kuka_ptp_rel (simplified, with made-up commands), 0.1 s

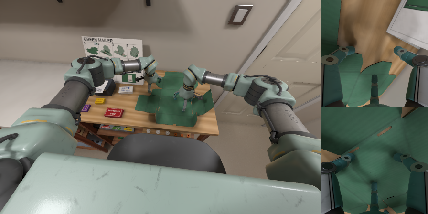R joints 76 22 -95 83 -129 92 95, 529 -99 867, -1 1 -100, -50 87 1, 101, tips 0 -59 146, 50 29 146, -51 29 146. L joints 80 19 -101 69 -135 76 91, 662 135 888, 34 6 -94, 54 80 25, 100, tips 0 58 146, 51 -29 146, -50 -29 147. Torso joints 433. Base. Head 6 56. Camera 93 7 1456, 55 6 -83, 11 -99 0

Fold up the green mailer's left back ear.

R: GRIP(104.8)
L: PTP_REL {A1 -0.12, A2 -0.78, A3 -0.01, A4 -0.48, A5 -0.13, A6 0.14, A7 0.27}
